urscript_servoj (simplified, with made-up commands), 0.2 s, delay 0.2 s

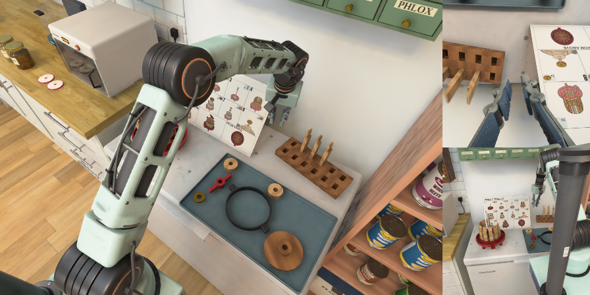R joints -3 44 -19 72 23 54 -31, 691 -76 185, 24 5 -97, -16 99 1, 20. Torso joints 407. Base. Camera 27 -236 815, 55 32 -77, 51 -86 1
servoj([-0.0496, 0.7678, -0.3366, 1.2615, 0.3956, 0.9401, -0.5365])
rq_move(217)
set_torso([0.407])
set_base([0.000, 0.000, 0.0000])

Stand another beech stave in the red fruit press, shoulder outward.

servoj([0.0496, 0.9891, -0.4443, 0.8877, 0.4314, 1.0905, -0.1980])
